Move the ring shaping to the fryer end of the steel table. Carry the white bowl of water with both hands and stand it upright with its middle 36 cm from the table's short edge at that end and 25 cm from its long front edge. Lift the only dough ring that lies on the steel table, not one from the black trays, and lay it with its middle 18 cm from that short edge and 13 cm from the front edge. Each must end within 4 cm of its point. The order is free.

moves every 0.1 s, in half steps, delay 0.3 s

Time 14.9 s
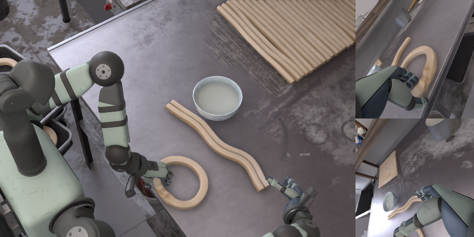C556 R562823423446511583564570532081t513490603i518589604m503590605r489590602e507794341 L480884451500600500404500474042t512488605i518432605m503433605r490432602e449781482

L496498500
L496498500t500498500i500502500m500502500r500502500
L497502499t500495500i500505500m500505500r500505500
L498504501r500505500
Lt500495500i500505500m500505500r500505500
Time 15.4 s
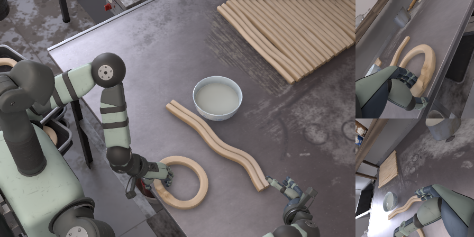C556 R562823423446511583564570532081t513490603i518589604m503590605r489590602e507794341 L480885451500600500404500473043t512488605i518432605m503433605r490432602e450783483

Lt500496500i500505500m500505500r500505500
Lt500496500m500505500r500505500
Lt500501500i500505500m500505500r500505500
Li500505500m500505500r500505500
Li500505500m500505500r500505500
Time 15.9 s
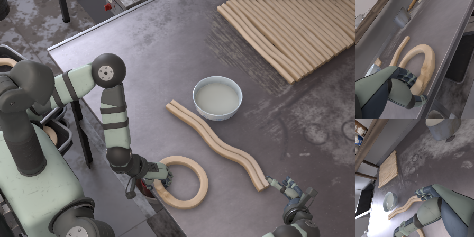C556 R562823423446511583564570532081t513490603i518589604m503590605r489590602e507794341 L480886451500600500404500473031t513483605i518438605m504440605r490439602e450783483

Li500505500m500505500r500505500
Li500506500m500505500r500506500
R496498500 L496502500i500506500m500505500r500506500
Li500506500m500505500r500505500
L497500499t500497500m500501500r500504499
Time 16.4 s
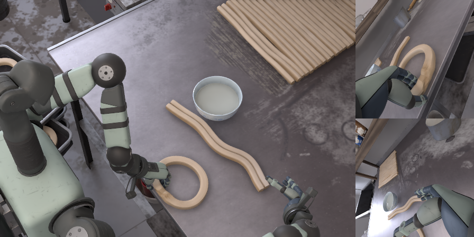C556 R562823423446511583564570532081t513490603i518589604m503590605r489590602e507794341 L481886452500600500404500473025t513483605i518444606m504447605r490446602e450783483

L507484502t500491499i500505498m500501499r500505499
L524462508t501488498i500506498m500502499r500505499
L551424517494500496500m500503499r500505500
L577388524491500493500
L599362531488500490500t500492499i499505499e441442559
